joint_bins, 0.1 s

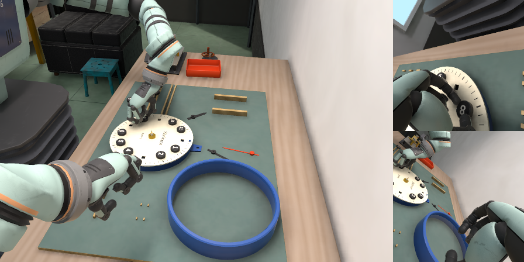R joints 68 98 -70 104 -39 46 95, 490 -310 172, 15 27 -95, 45 84 31, 17, tips 14 18 90, 14 60 92, 5 37 62. L joints 71 46 -68 103 122 -85 -39, 411 70 35, 11 12 -99, 61 78 16, 10, tips 16 -23 91, 16 -54 92, 6 -37 53. Torso joints 214. Base. Camera 621 -597 520, -8 79 -60, 99 12 3

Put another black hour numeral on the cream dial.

128 128 128 128 128 128 128 54 128 128 128 128 128 128 128 128 128 128 127 128 127 129 127 126 0 129 126 126 128 130 127 128 128 128 128 128 128 128
